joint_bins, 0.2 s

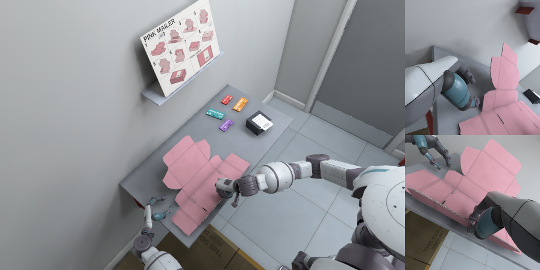R joints 44 27 -55 117 12 -93 60, 583 -5 905, -2 1 -100, 100 -1 -2, 0, tips 24 46 153, 32 63 154, 6 64 153. L joints 46 34 -32 59 121 -53 -15, 794 226 894, -12 -91 -39, -99 15 -5, 48, tips 21 -27 153, 30 -89 154, 6 -100 154. Torso joints 550. Base. Camera 265 448 2212, 41 -42 -81, -76 -64 -5

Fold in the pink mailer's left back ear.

128 128 128 128 128 128 128 0 128 128 128 128 128 128 128 128 128 151 110 128 80 130 96 99 108 128 128 128 128 128 128 128 129 128 128 128 128 128
